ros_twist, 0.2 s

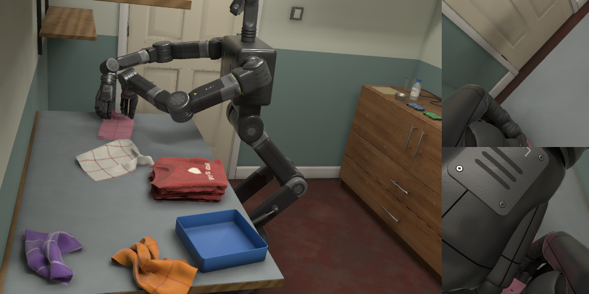R 579 -81 14, 0 1 -100, 13 99 2, 5, tips 16 43 120, 21 62 124, 4 63 124, -12 63 122, -28 65 109. L 476 -88 17, 1 7 -100, 17 98 7, 0, tips 15 -40 126, 18 -48 125, 5 -49 127, -12 -47 122, -28 -49 109. Base. Camera 636 1921 784, -26 -88 -40, -96 23 13

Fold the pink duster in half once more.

right_twist: {linear: {x: 0.004, y: -0.003, z: -0.005}, angular: {x: 0.00, y: 0.00, z: 0.00}}
right_gripper: {position: 0.002}
right_thumb: {thumb_x: -0.002, thumb_y: -0.029, thumb_z: 0.017}
right_index: {index_x: -0.002, index_y: 0.012, index_z: 0.008}
right_middle: {middle_x: 0.000, middle_y: 0.000, middle_z: 0.000}
right_ring: {ring_x: 0.000, ring_y: -0.007, ring_z: 0.000}
right_little: {little_x: 0.000, little_y: -0.006, little_z: 0.000}
left_twist: {linear: {x: 0.000, y: 0.000, z: 0.000}, angular: {x: 0.00, y: 0.00, z: 0.00}}
left_gripper: {position: 0.000}
left_thumb: {thumb_x: 0.000, thumb_y: 0.000, thumb_z: 0.000}
left_index: {index_x: 0.000, index_y: 0.000, index_z: 0.000}
left_middle: {middle_x: 0.000, middle_y: 0.000, middle_z: 0.000}
left_ring: {ring_x: 0.000, ring_y: 0.000, ring_z: 0.000}
left_little: {little_x: 0.000, little_y: 0.000, little_z: 0.000}
cmd_vel: {linear: {x: 0.000, y: 0.000}, angular: {z: 0.00}}
